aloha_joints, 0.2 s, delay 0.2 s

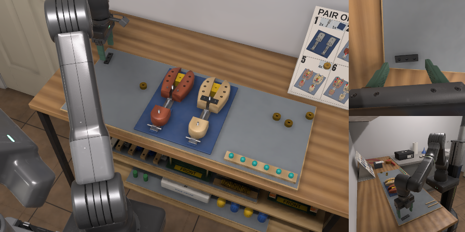R joints -28 56 52 0 72 115, 670 256 59, -1 0 -100, -100 -6 1, 76. Torso joints 453. Base. Camera -282 -285 993, 60 18 -78, 28 -96 0
[-0.495, 0.985, 0.902, 0.002, 1.259, 2.002, 0.69, 0.453, 0.000, 0.000, 0.000]

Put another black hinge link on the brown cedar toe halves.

[-0.493, 1.019, 0.923, 0.002, 1.204, 1.999, 0.69, 0.453, 0.000, 0.000, 0.000]
